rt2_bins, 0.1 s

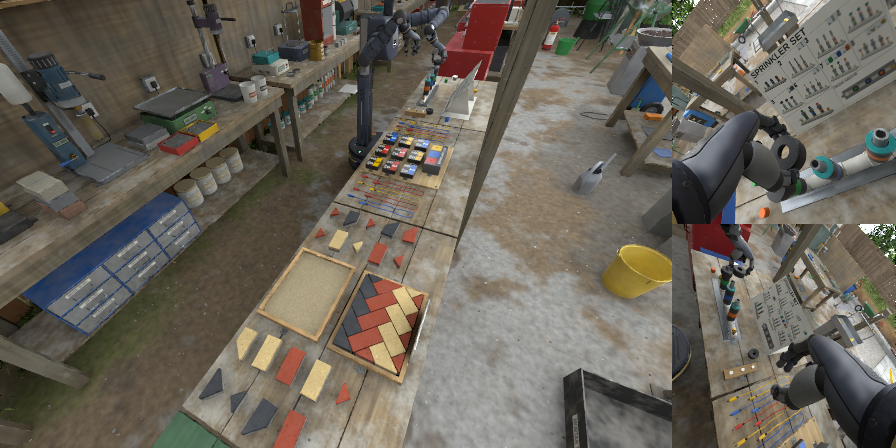R 372 -481 423, 0 1 -100, 71 71 0, 27, tips 15 26 124, 23 68 126, 7 68 125, -10 40 66, -21 39 59. L 461 21 245, 0 0 -100, -100 -7 0, 47, tips 14 -15 124, 24 -77 125, 6 -77 125, -10 -43 56, -22 -42 51. Base. Camera 864 -2421 959, -34 60 -72, 89 45 -5

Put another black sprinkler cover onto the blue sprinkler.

0 128 128 128 128 128 128 182 128 128 128 128 128 128 128 128 128 128 128 128 128 128 128 126 126 126 128 127 131 169 128 128 128 128 128 128 128 128 128 128 128 128 128 128 128 128 128 128
